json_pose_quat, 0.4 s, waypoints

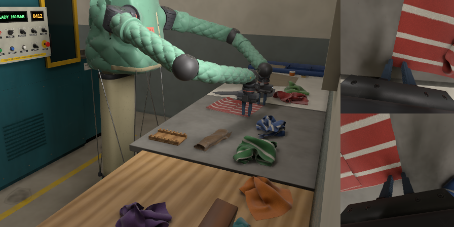R 729 81 817, 0 0 -100, 100 -7 0, 23. L 744 330 817, 0 -1 -100, -100 7 0, 24. Base. Camera 1228 -1631 1393, -48 82 -32, 86 51 2
{"right": {"position": [0.729, 0.081, 0.817], "rotation": [0.001, 0.732, 0.682, -0.002], "gripper": 0.023}, "left": {"position": [0.744, 0.330, 0.817], "rotation": [0.000, 0.682, -0.731, 0.003], "gripper": 0.024}, "base": [0.000, 0.000, 0.000]}

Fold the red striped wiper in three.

{"right": {"position": [0.729, 0.081, 0.810]}, "left": {"position": [0.743, 0.330, 0.811], "rotation": [0.001, 0.679, -0.734, 0.004]}}
